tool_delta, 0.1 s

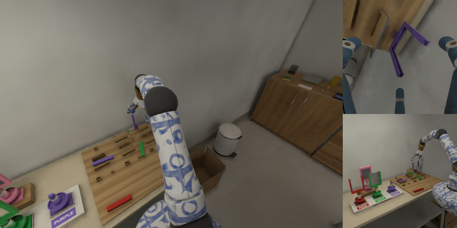R -182 574 694, -18 95 25, -55 -31 78, 135, tips 0 -75 146, 66 38 146, -65 38 146. Base. Camera 1618, 0 65 76, 100 0 0

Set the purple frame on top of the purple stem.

R502499506499499500500t500500500i500500500m500500500 B500500500
